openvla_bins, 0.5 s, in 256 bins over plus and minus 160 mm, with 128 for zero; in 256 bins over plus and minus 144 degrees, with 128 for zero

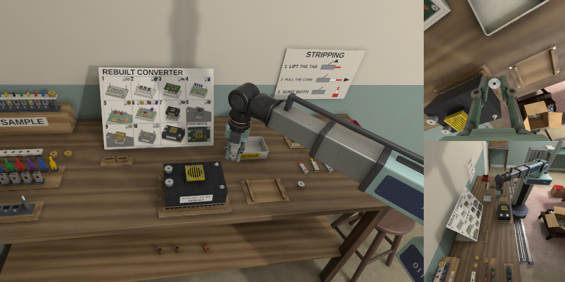R 72 48 954, -9 76 65, 96 24 -15, 24. Base. Camera 753, 9 -76 -64

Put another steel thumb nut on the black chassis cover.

102 119 103 131 105 108 1 128 128 128
